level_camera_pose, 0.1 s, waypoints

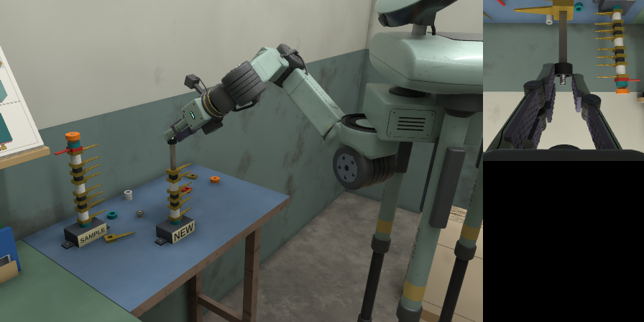R -150 321 929, -65 60 47, -59 0 -81, 20. Base. Camera 608, 1 39 92, 100 -3 0
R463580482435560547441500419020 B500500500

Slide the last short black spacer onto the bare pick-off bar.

R463593482435560547441500419010
